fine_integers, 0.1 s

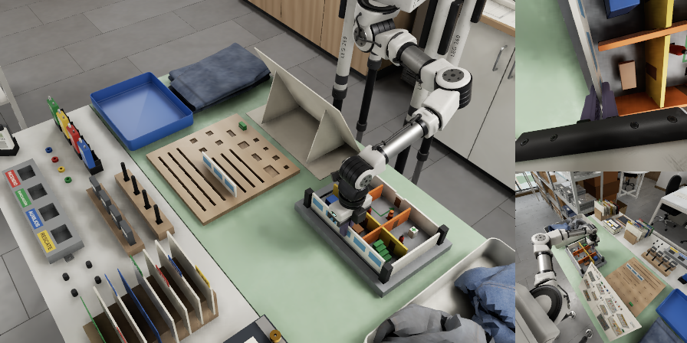R 746 259 72, 0 2 -100, -96 27 0, 5. Base. Camera 1533 595 1138, -54 -44 -71, -64 77 0
74617,25928,7228,-18900,24988,198,549,0,0,0

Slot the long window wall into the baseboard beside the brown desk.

74617,25928,6528,-18896,24982,194,43,5,11,1
